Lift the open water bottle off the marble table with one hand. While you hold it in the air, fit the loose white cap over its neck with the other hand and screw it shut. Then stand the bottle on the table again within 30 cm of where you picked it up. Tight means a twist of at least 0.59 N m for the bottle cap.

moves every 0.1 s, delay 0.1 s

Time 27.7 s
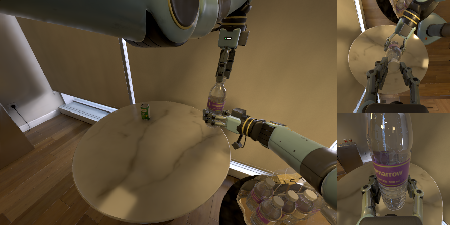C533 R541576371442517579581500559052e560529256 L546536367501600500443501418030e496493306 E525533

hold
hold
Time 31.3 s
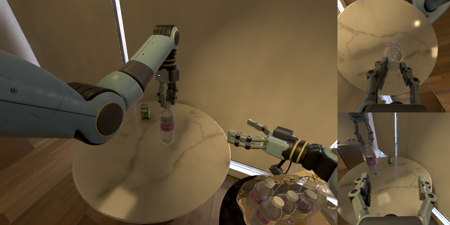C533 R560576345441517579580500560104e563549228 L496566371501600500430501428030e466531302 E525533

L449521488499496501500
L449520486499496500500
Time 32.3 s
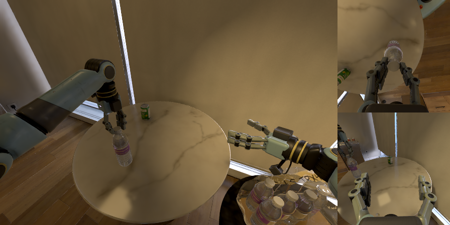C533 R561576345441517579580500560104e563549228 L447587357501600501440501420030e418544285 E525533

L477521494
L484519497
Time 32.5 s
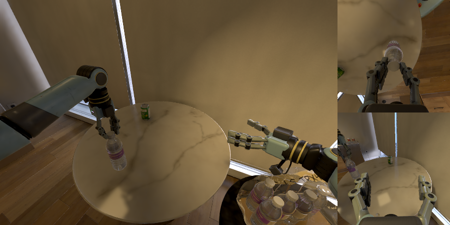C533 R561576345441517579580500560104e564549228 L441591355500600500441500419030e411543283 E525533

L490515498
L496510499
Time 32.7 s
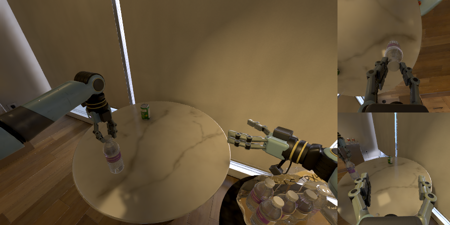C533 R560576345441517579580500560104e563549228 L438595355500600500441499419030e409543281 E525533

L499506499
hold
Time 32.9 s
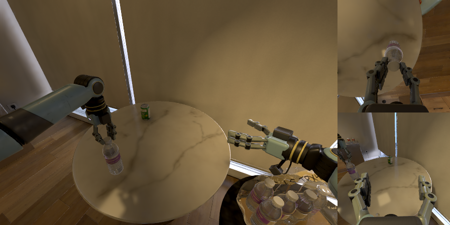C533 R561576345441517579580500560104e563549228 L437598355500600500441499419030e409544281 E525533

L500499499
hold
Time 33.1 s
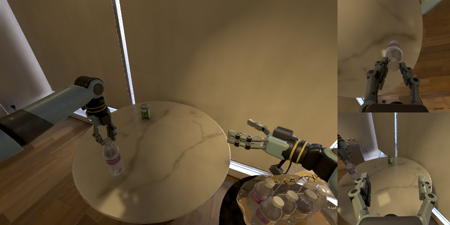C533 R560576345441517579580500560104e563549228 L437598355499600500441499419030e409544280 E525533

hold
hold
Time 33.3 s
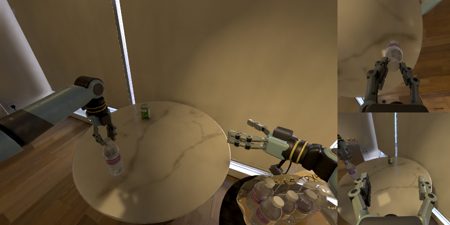C533 R560576345441517579580500560104e563549228 L437598355500600500441500419030e409544280 E525533

hold
R501500500
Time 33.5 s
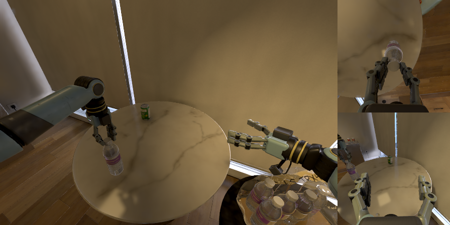C533 R560576345441517579580500560104e563549228 L437598355499600500441500419030e409544280 E525533

R501501500
hold
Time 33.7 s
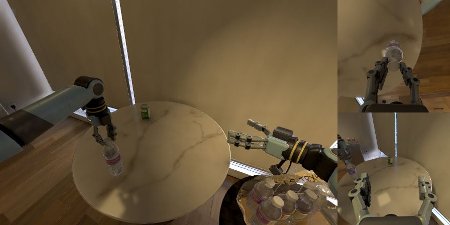C533 R561576345441517579580500560104e563549228 L437598355500600500441500419030e409544280 E525533

hold
hold
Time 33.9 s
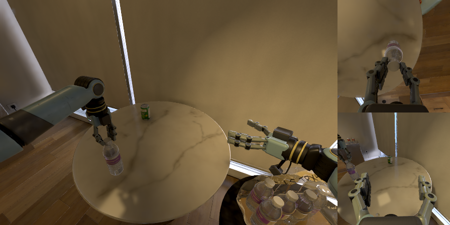C533 R561576345441517579580500560104e564549228 L437598355499600500441500419030e409544280 E525533

L500500500500500499536
hold
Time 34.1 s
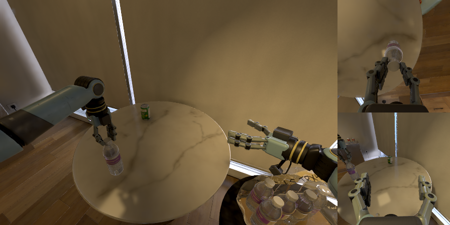C533 R561576345441517579580500560104e564549228 L437598355500600500441500419030e409544280 E525533

hold
hold
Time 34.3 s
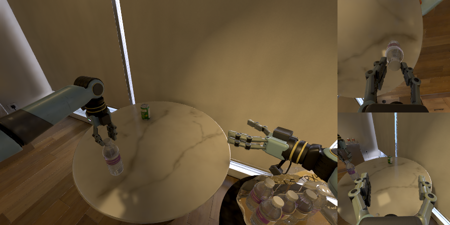C533 R561576345441517579580500560104e564549229 L437598355500600500441500419042e409544280 E525533

hold
hold
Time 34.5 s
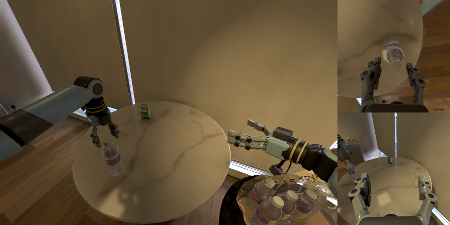C533 R561576345441517579580500560104e564549228 L437598355500600500441500419066e409544280 E525533

L500493499501500500514
L500480498
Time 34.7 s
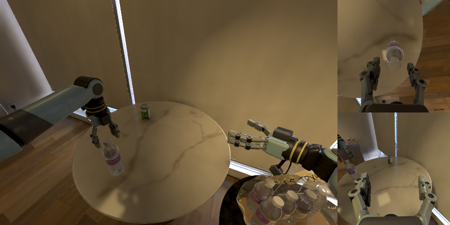C533 R561576345441517579580500560104e564549229 L437598355500600500441500419068e409544280 E525533

L500471493505500501518
L499469484512500501500
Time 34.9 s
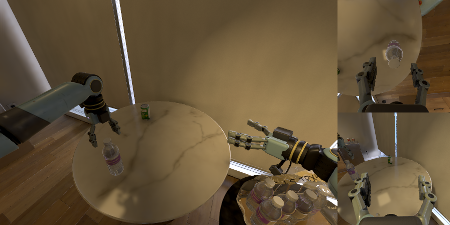C533 R561576345441517579580500560104e564549228 L437593354500600501441501419082e407543280 E525533

L500472476517500501500
L500475473519500500500
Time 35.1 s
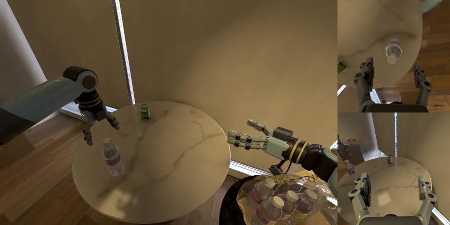C533 R561576345441517579580500560104e563549228 L437587351499599511441509420090e401542277 E525533

L501480476517500500500
L501485481513500500500
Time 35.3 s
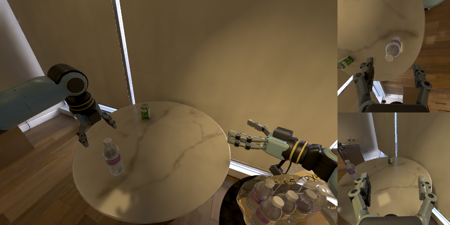C533 R561576345441517579580500560104e564549229 L437583346499597524441519422090e393539270 E525533

R500500500 L501491488508500500500
L501496494
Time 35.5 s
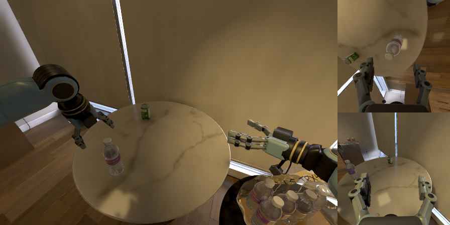C533 R561576345441517579580500560104e564549229 L437580342499595533441526423090e386536265 E525533

L500499499501500500500
hold
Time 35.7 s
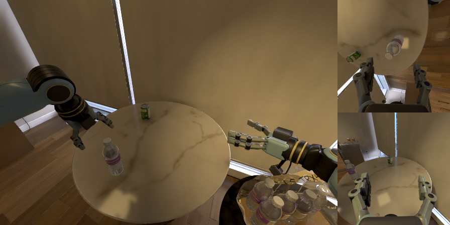C533 R561576345441517579580500560104e564549229 L438579341499594534441527424090e385535263 E525533

hold
hold
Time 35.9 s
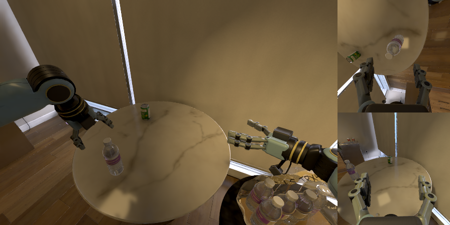C533 R561576345441517579580500560104e563549228 L437579341499594534441527424090e385535263 E525533

hold
hold
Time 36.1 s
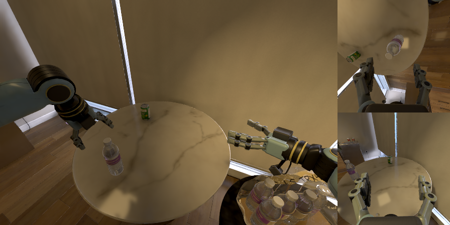C533 R561576345441517579580500560104e563549228 L437579341499594534441527424090e385535263 E525533

hold
hold
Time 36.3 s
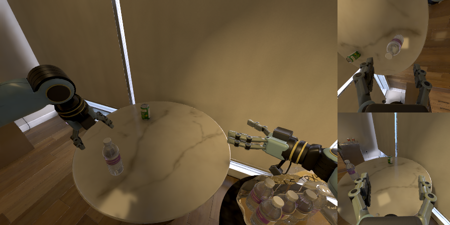C533 R561576345441517579580500560104e563549228 L437579341499594534441527424090e385535263 E525533

done
